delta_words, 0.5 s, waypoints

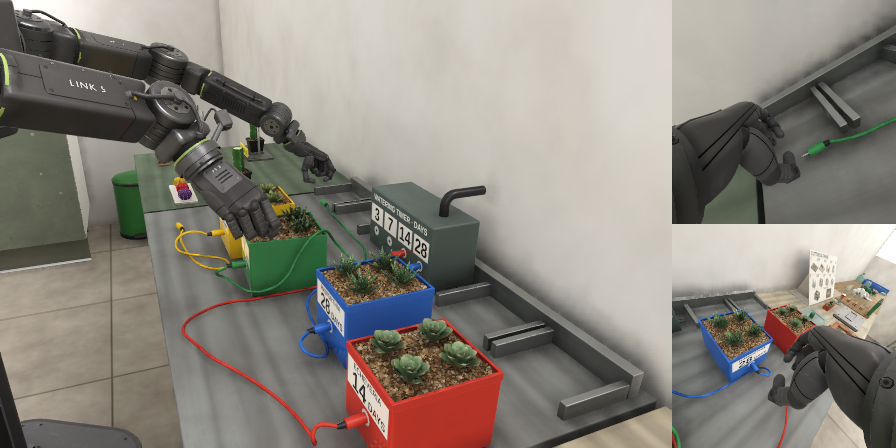R -101 289 658, 25 93 26, 73 0 -69, 11, tips 14 23 90, 15 56 91, 5 36 62, -8 34 55, -18 33 50. L -40 428 1310, 10 98 -19, -88 0 -47, 13, tips 14 -22 90, 14 -57 91, 5 -37 63, -8 -34 55, -18 -33 50. Base. Camera 1300, 0 38 92, 100 -1 0

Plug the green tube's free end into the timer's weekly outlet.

R right 0t500500500i500500500m500500500r500500499l501500499 L right 12 down 50 near 28 cw 2 open 1t500500500i500500500m500500499l501500499
